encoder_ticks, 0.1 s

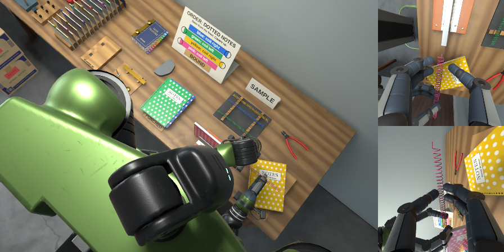R joints -62 -26 78 -128 -85 -45, 369 -112 170, 97 2 -25, -24 -3 -97, 8, tips 0 -12 145, 12 13 146, -12 13 146. L joints -42 -6 107 -21 -75 -136, 376 -13 165, -13 -3 -99, 99 1 -13, 28, tips 0 23 146, 12 -22 146, -12 -22 146. Torso joints 826. Base. Camera 31 -53 1336, 26 23 -94, 65 -76 -1
1340,1752,2941,587,1083,1533,8,0,-12,145,12,13,146,-12,13,146,1573,1977,3261,1810,1194,497,28,0,23,146,12,-22,146,-12,-22,146,826,0,0,2048

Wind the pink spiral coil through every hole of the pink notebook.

1341,1752,2940,587,1083,1534,0,0,-6,143,12,8,144,-12,7,144,1645,2088,3144,1969,1056,407,28,0,23,146,12,-21,146,-12,-22,146,826,0,0,2048
